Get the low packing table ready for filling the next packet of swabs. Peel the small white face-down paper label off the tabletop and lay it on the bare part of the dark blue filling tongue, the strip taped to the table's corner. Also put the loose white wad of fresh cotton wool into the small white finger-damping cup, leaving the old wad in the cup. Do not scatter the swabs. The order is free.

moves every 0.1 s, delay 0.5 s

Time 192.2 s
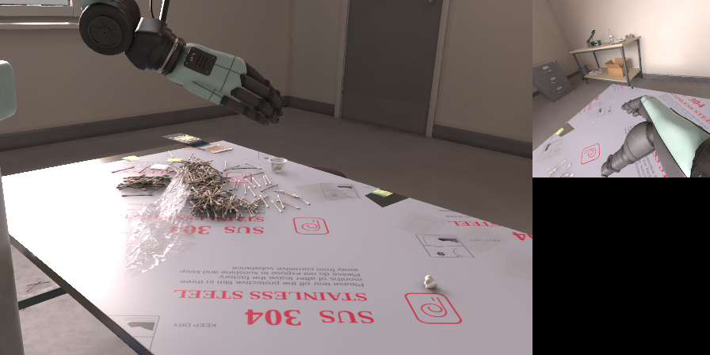C518 R491536463542565563585495448096t515488623i521606624m504606625r487607622l472604602e419420415

hold
Rm500498500
Ri498500500m500481499r500489501l500498501
Ri496500500m500456485r500458494l502476507
Ri495500500m502445462r502437467l506446496
Rm502460457r503450448l507440468
Ri498500500m502483470l505462455
Rl501489465
Rm500499494l500500486
Rt500501500i500499500m500500495r500501495l500501494
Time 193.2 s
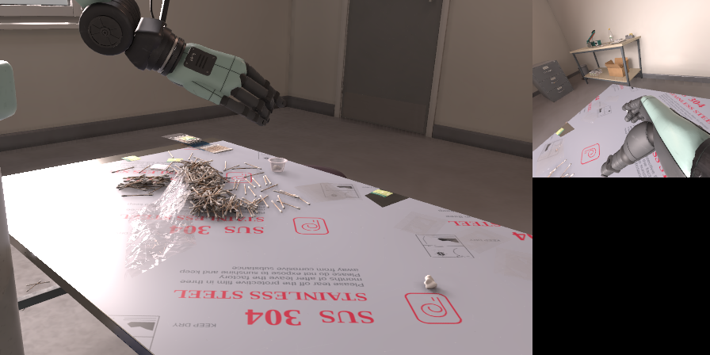C518 R491536463542565563585495448080t515488623i517606624m504560608r488561613l474576609e419420415

R505503499499501501500t500512501i500489501
R512507497498502501500t500514501i500487501
R524514494497504503500t500515501i500485501
R536520491496507504500t500513500i500486500
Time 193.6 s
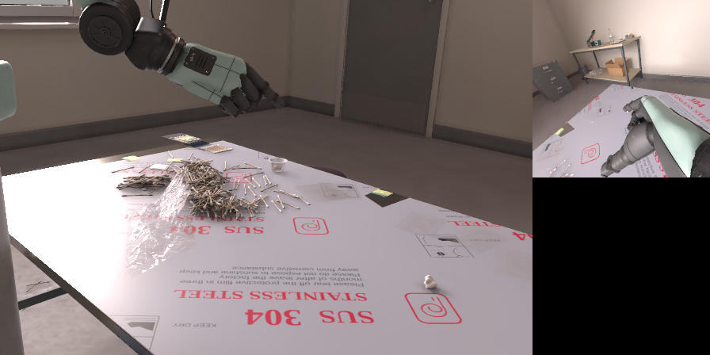C518 R491536463542565563585495448072t515488623i515605624m506543578r490539571l478538563e419420415

R546526489494509505500t500513500i500487500
R552529488493510506500t500513500i500488500
R555531487492511506500t500501500i500498500
R556531486492511507500t501511499i501489499m500500498r500500498l500501498
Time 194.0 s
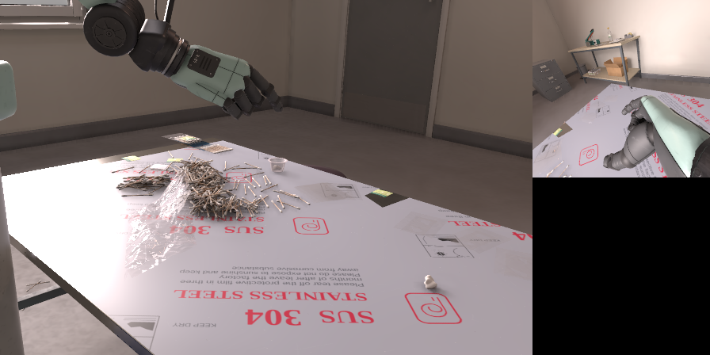C518 R494539462543567561584496446050t515502624i515591625m506544574r490540566l478539560e422421416

R556531486492511507500t500502500i500496500m501500500r500500499l500501500
R556531486493511507500t499503500m500500501r500500501
R556531486493511507500t500506499i500493499m500500501r500500501l501500500
R556531486493511508500t501521496i502480495m500500497r500500498l501500498
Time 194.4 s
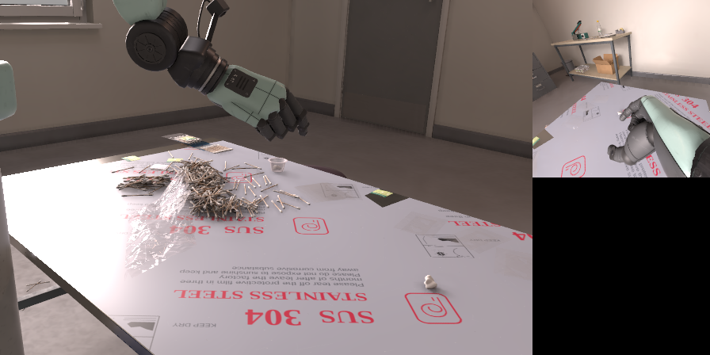C518 R511548457544574552578497438030t515515625i516577625m506544574r490540566l479539560e434426425

R556531486494511508500t500500501i499502500m500501500r499500500l500499500
R556531486494511508500t500494501m500500501r500500501
R551530488494510507500r500500501l500500501
R543527491495509506500
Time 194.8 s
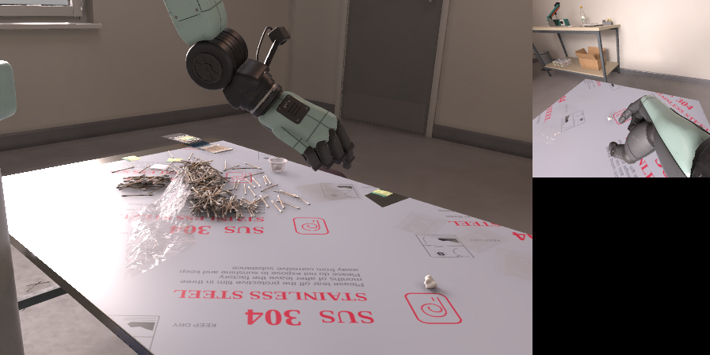C518 R530560452543581540570498429022t515520624i516571625m506543574r490540566l479540560e446435439

R535525494495508505500t500498500
R531525496496507505500
R529528500496507505500e496592579
R527532503496507505500e489601558
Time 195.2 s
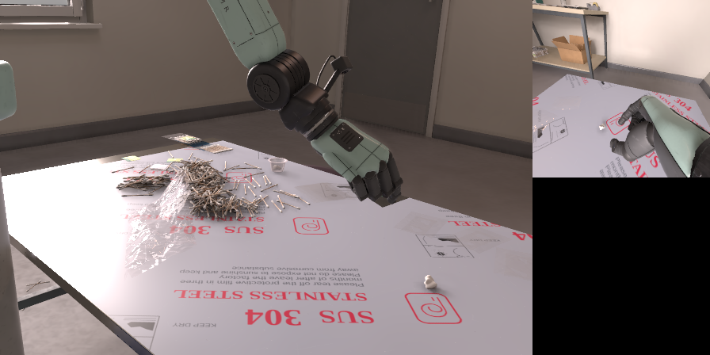C518 R548571446539587530561500421021t515522624i515572625m506544574r490540566l478539559e458448460

R521532506495507505500e487588533
R513528506496506504500e488565513
R506517504
hold
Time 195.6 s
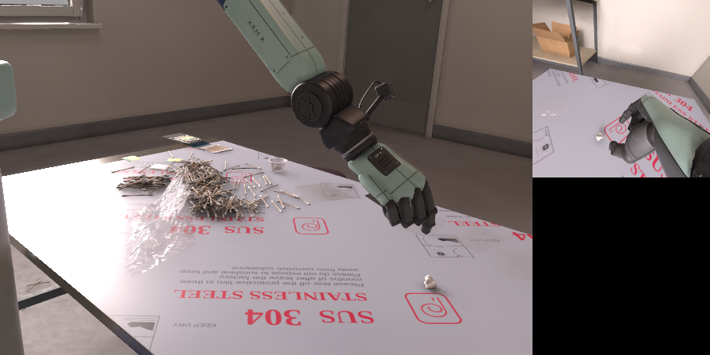C518 R559580443535591524554501416023t515520624i515573625m506544574r490540566l479539559e461471487

hold
R500501499
hold
hold
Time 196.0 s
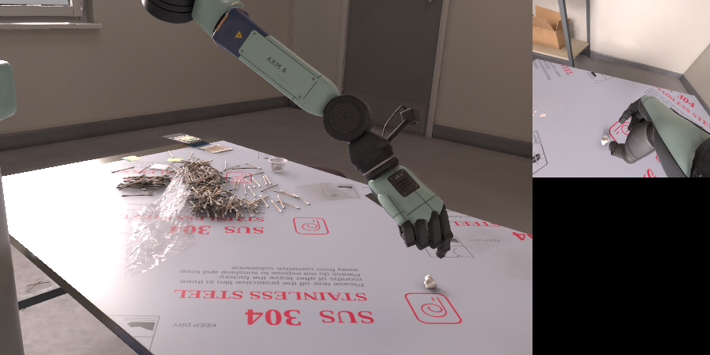C518 R565590445531593518548501412023t515520624i515573625m506544574r490540566l479539559e458496495

hold
hold
R503508503500503500500
R506517506500505500500
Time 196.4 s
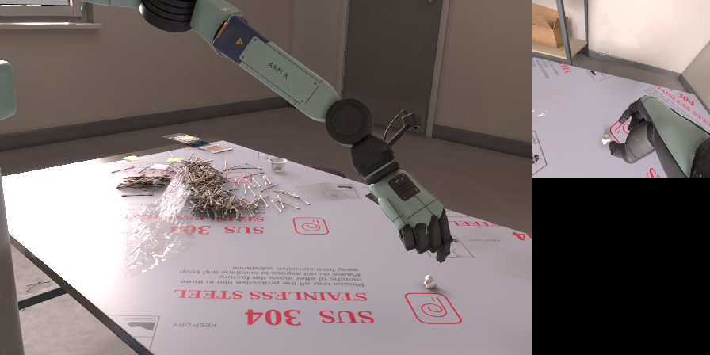C518 R565591445531593517548500412023t515520624i515573625m506544574r490540566l479539559e457497495

R508526508500507500500
R507528507500506500500
R505526506500504500500
R503523504
R502519503
R501517501
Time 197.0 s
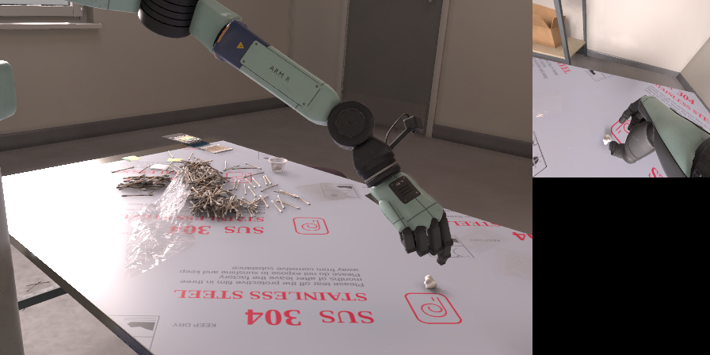C518 R566594446532593516544500410023t515520624i515573625m506544574r490540566l479539559e456504493

R501512500
hold
R500502500
Rt500501500
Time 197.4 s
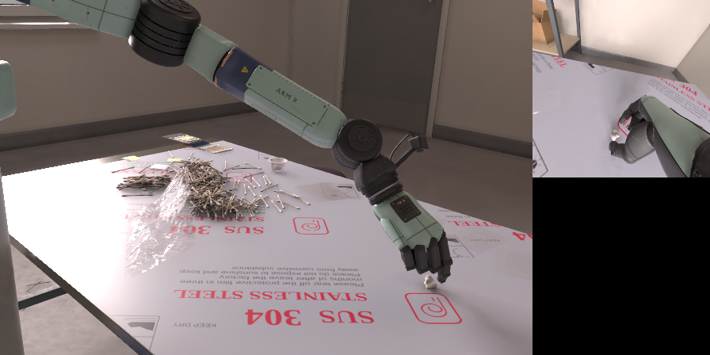C518 R568602447533593514540500408023t515520624i515573625m506544574r490540566l479539559e454514485

hold
Rt500506500i500495500
R500500500t500512500i501489500
R500499500i501489500
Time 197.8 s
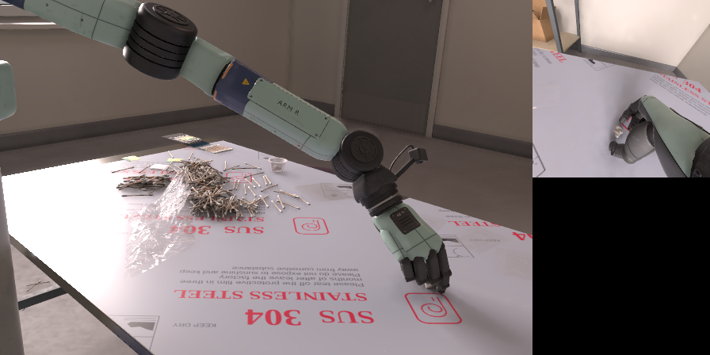C518 R568606447533593515540500408023t515520624i515573625m506544574r490540566l479539559e454516481

R499499500t499512500i500489500
R500497501t499504500i500496500
R500490501t499504500i500495500
R500481501t500501499i500498499
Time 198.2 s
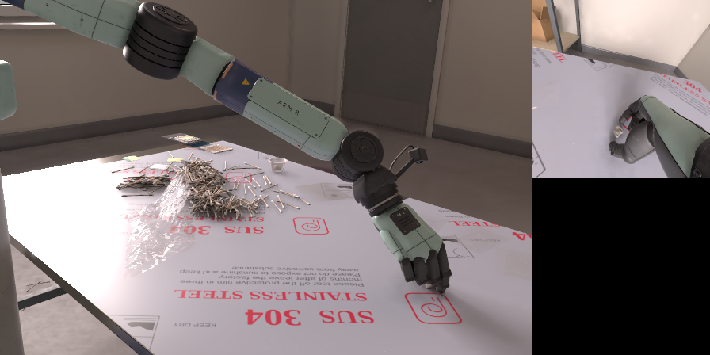C518 R568606448533593515540501408021t515521624i515570625m506543574r490540566l479539559e454516482

R497471506t501506498i501494498m500500499r500500499
R494466512t501510497i502490497m500500497r500500497l500500497
R492469515t501511497i502489497l501500497
R491477514m500500497r500500497
